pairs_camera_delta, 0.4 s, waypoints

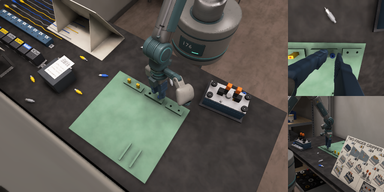R 74 -5 856, 12 59 80, 65 56 -51, 24. Base. Camera 810, -1 -49 -87

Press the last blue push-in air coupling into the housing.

position x=+1 y=+2 z=+1 rotation rx=-0.2 ry=-0.3 rz=-0.2 | base forward=+1 left=+0 turn_left=+0.0
